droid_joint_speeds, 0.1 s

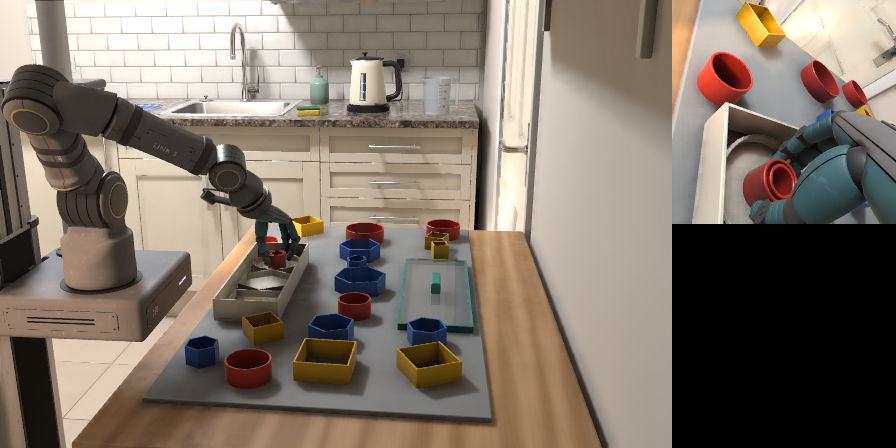R joints 98 41 98 136 -21 28 -42, 389 39 35, 3 -1 -100, 62 79 1, 32, tips 13 17 104, 18 62 106, 3 61 106. Torso joints 488. Base. Camera 662 -1255 487, -12 95 -28, 99 12 -1

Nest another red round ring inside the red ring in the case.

[0.07, 0.00, 0.10, -0.02, 0.02, 0.07, 0.02, 0.55, 0.000, -0.010, 0.000, 0.000, 0.000, 0.000, 0.000, 0.014, 0.000, 0.000, 0.000, 0.000, 0.00]
